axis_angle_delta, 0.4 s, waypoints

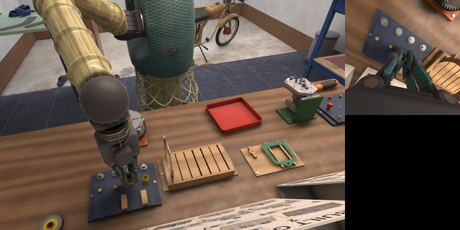R 922 -341 67, 0 1 -100, -20 98 1, 12. Base. Camera 1266 -308 529, -73 20 -65, 29 96 -4

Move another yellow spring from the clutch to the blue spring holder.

position: -0.2 0.1 -1.6; gripper: 0.9
base: 0.0 0.0 0.0
